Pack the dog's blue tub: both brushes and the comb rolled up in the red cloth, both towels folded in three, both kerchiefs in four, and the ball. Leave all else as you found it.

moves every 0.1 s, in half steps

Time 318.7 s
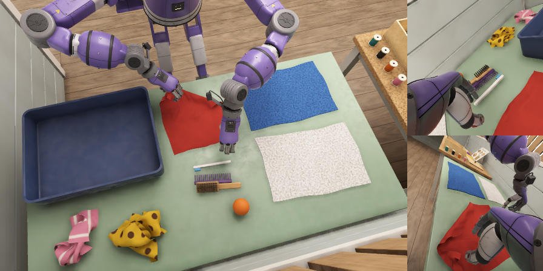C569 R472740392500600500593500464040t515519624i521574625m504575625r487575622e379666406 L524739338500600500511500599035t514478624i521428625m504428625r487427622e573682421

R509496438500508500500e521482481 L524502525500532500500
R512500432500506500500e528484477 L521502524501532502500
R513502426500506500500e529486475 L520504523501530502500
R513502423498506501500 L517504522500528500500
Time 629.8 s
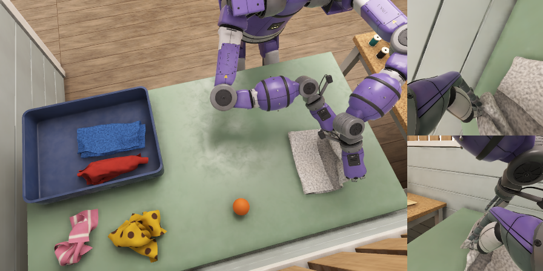C569 R628738349553585495528477407000t514540624i521553626m503552625r487547622e522711370 L634738305547588497502502600000t515466624i522451625m507452625r488453622e656661384

R455502494498504472500e429522534 L457500493502504474500e453530481
R457504493498506472500e432522539 L456500491499504474500e447530483
R458508495500506471500e440524543 L458510492500504476500e446534484
R458514495500506471500e440526550 L459514494500504476500e439534485
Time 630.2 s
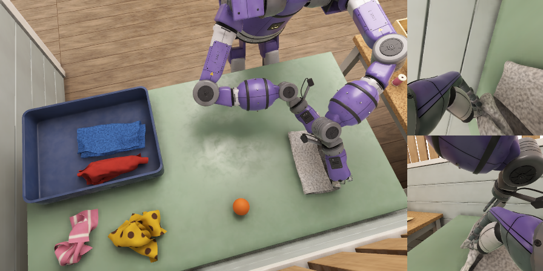C569 R619738348569572492519471406000t514540624i521553626m503552625r487547622e507716378 L625738304562578497505501600000t515466624i522451625m507452625r488453622e645668380

R459520496500506471500e448528555 L459518494500504476500e437536489
R461522495500506471500 L458520492500506476500e437544492
R461528495501506473500 L461528492500506476500e438552498
R466530496500506476500 L465530495502504477500e440554504
